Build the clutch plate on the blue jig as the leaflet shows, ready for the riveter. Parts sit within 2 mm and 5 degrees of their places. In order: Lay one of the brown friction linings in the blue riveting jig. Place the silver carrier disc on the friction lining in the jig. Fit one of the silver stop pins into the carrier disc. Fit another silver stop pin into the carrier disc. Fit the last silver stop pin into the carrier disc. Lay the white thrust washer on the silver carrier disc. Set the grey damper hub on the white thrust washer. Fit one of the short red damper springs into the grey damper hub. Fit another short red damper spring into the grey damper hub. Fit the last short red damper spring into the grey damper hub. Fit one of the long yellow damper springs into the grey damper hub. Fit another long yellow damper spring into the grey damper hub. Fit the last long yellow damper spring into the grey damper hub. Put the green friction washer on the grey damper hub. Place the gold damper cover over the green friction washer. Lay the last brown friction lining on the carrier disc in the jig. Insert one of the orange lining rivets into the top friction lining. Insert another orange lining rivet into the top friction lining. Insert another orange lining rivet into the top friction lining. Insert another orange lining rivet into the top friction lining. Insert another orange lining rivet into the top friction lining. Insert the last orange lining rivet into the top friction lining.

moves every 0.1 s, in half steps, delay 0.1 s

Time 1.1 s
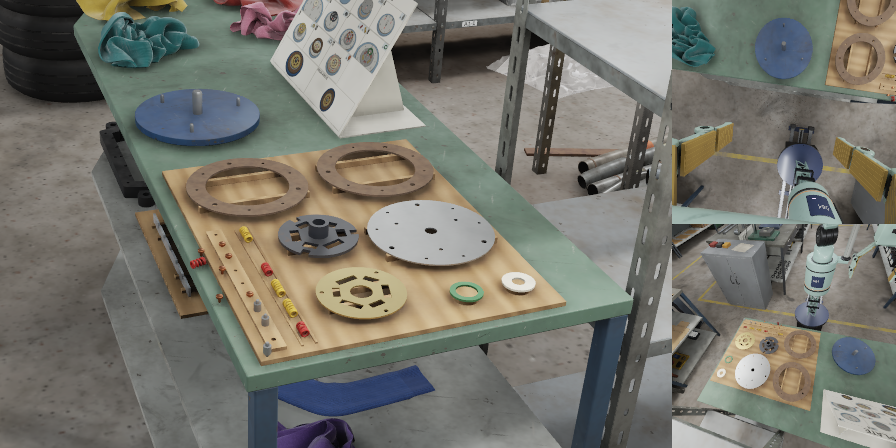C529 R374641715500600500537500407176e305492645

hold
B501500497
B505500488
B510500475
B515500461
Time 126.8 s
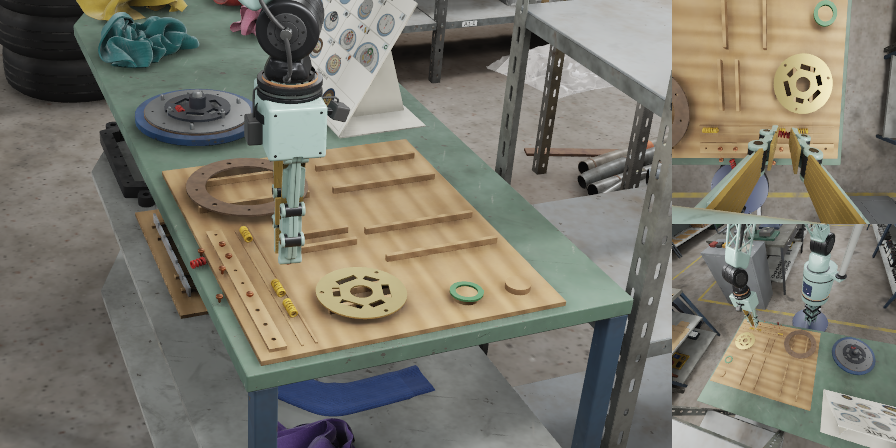C529 R487701598501600499521499402022e412525604

R468496610504516501500
R468496610504514501500
R470498610504514503500
R468498608504516503500
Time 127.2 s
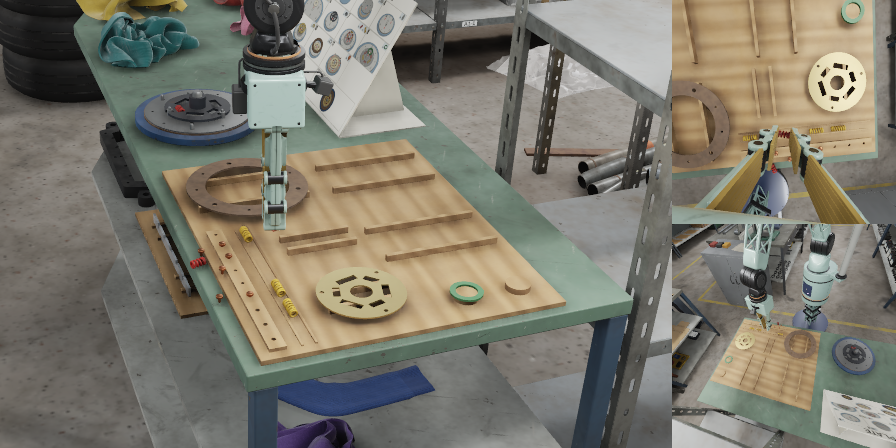C529 R481701618501600499512499401022e409523614

R470498610504516503500
R470496610504516501500
R468496610504514501500
R468498608504514501500
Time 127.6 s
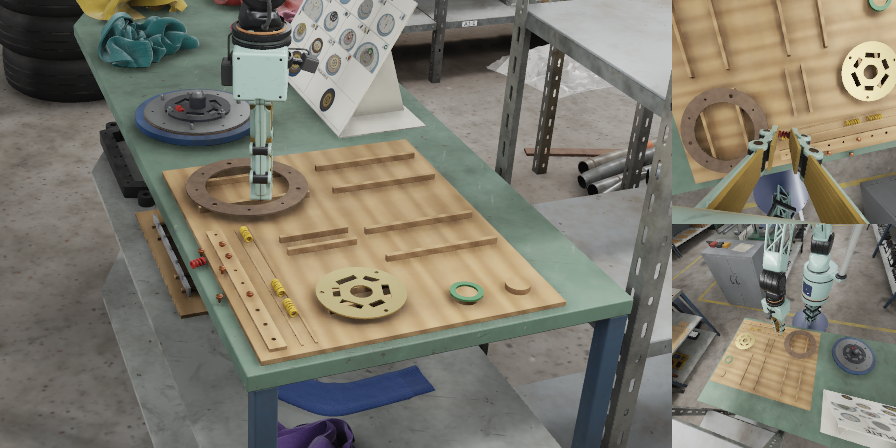C529 R475700641501600499500499400022e406521628

R470498608504516503500
R470498610504516503500
R468496610504516501500
R470498610504516501500
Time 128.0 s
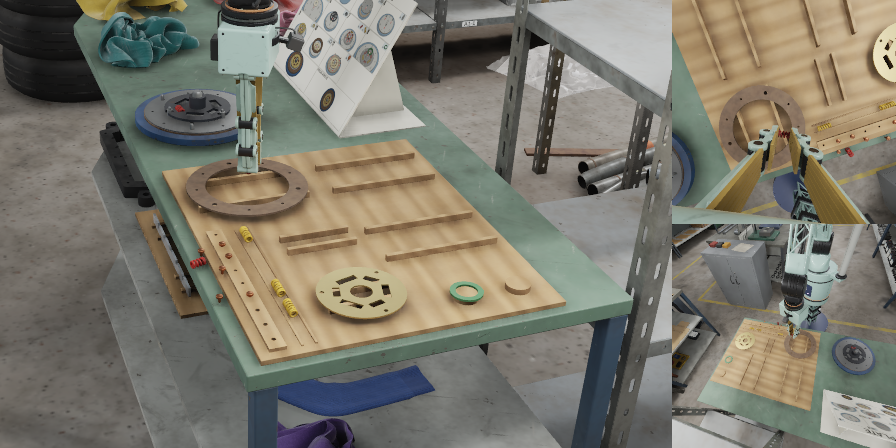C529 R468699663500600499489499401022e402520641

R470498610504516501500
R470498610504516501500
R468496610502514500500
R468496610504514501500
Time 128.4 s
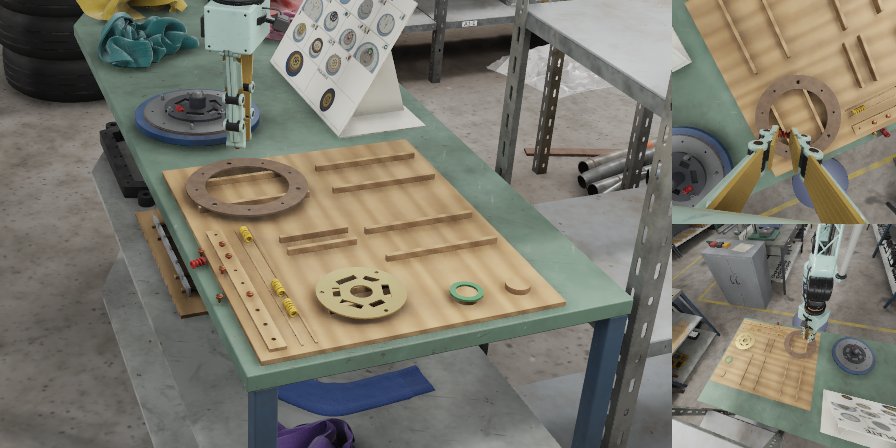C529 R462699685501600499477499403022e397520655

R470498608504516501500
R470498608504516501500
R470498610504516503500
R470498610504516501500
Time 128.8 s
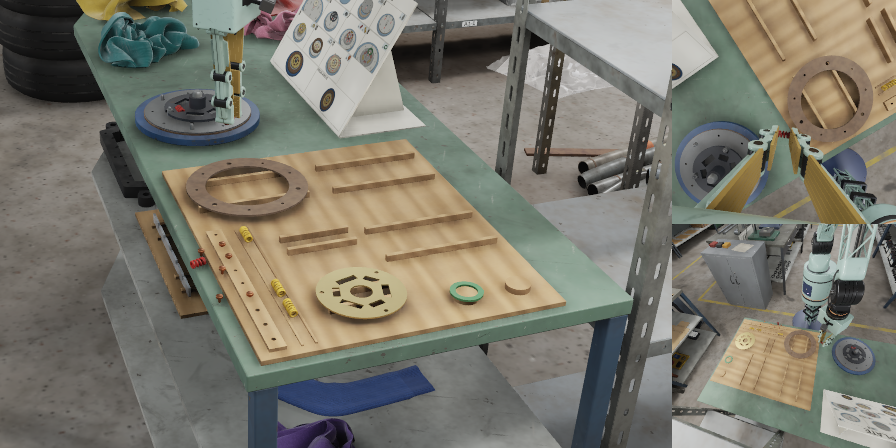C529 R456698708501600499467499406022e392522667

R470498608504516501500
R470498608504514501500
R471498606502514500500
R473502595502514500500
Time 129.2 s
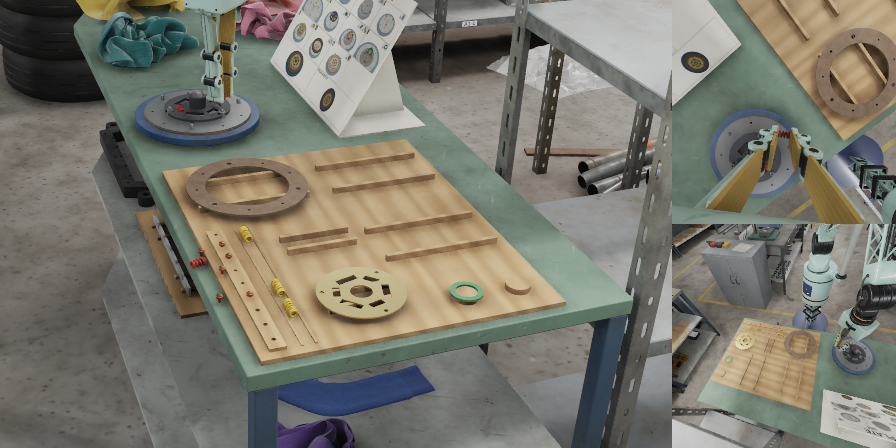C529 R449697730500600499456499410022e388525680

R478508579504512501500
R485528554
R491542533504504501500
R497546514
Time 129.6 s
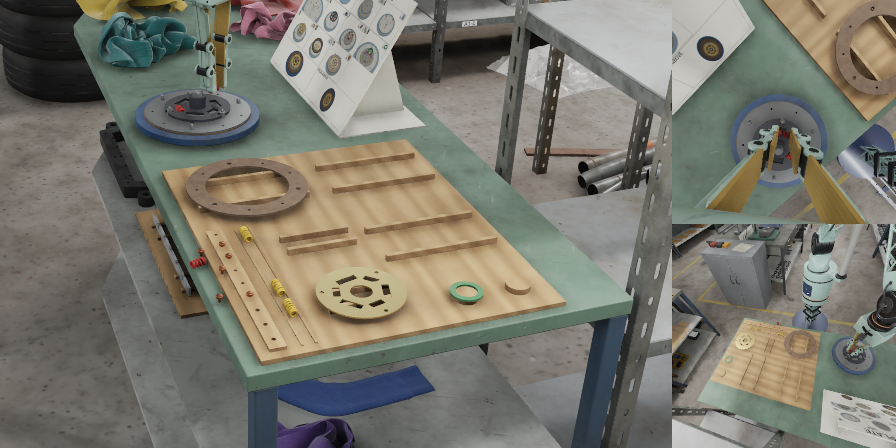C529 R445701745500600499450499413022e386530690

R501536504
R500522498
hold
hold
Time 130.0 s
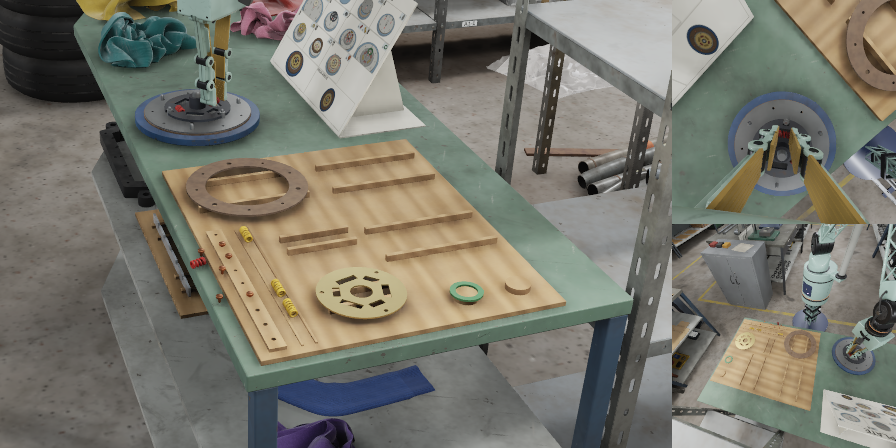C529 R445707746500600500449500414022e388534693

hold
hold
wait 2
R498508500500502500500
R498518500
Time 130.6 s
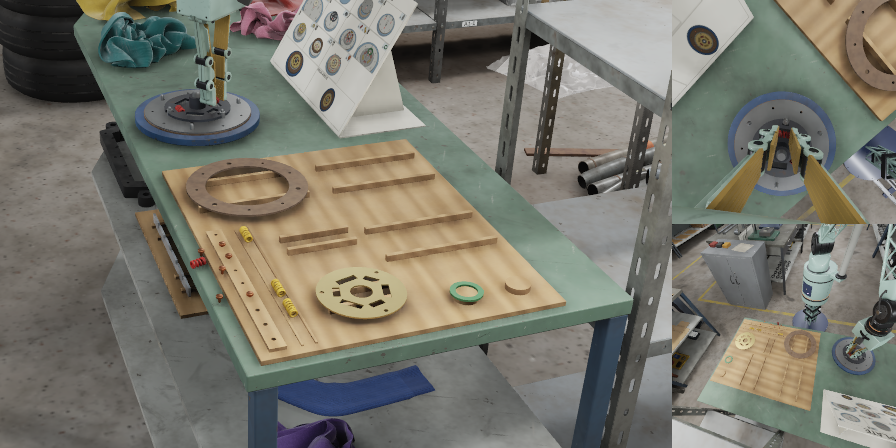C529 R445707746500600500449500414022e388534693

R498522502500502500500
R498518500
R500514500
R500512500
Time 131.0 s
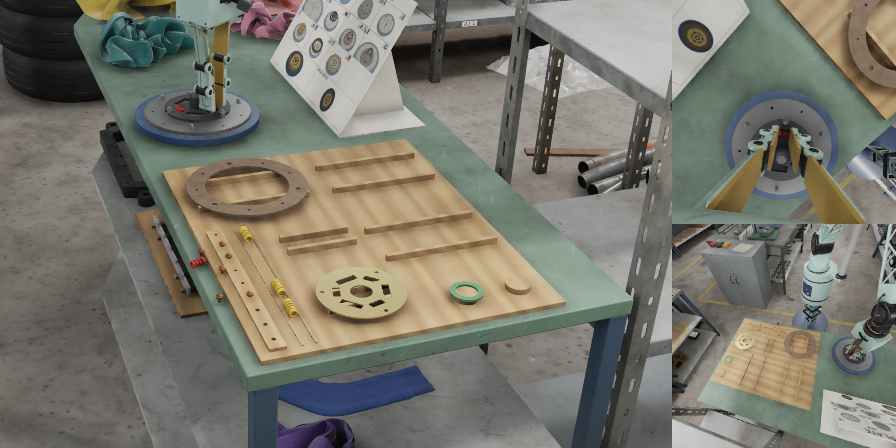C529 R444711746500600500448499415022e389536694

hold
hold
hold
hold
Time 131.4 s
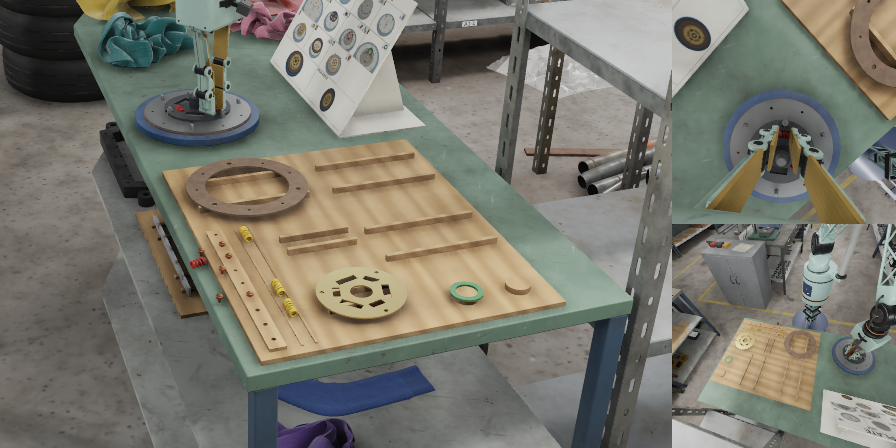C529 R444712746500600500448500415022e390536695

R500500500500500500510
R500500500500500500506
hold
hold
hold
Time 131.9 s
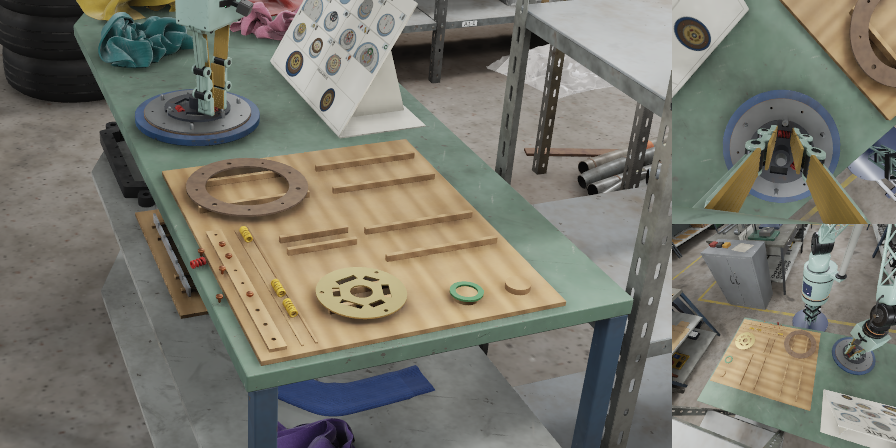C529 R444712746500600500448500415028e390536695

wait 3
R500486500
R500468498
R500446488
R503438474500502500500
